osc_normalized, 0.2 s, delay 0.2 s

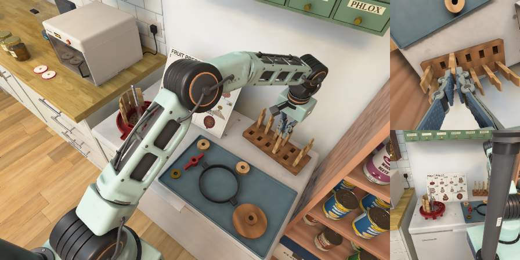R 646 -249 174, 11 -3 -99, 32 95 1, 6. Base. Camera 27 -236 815, 55 32 -77, 51 -86 1

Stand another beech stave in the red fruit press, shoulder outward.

[-0.115, 0.328, 0.020, -0.001, -0.004, -0.179, 1.00, 0.000, 0.000, 0.000]
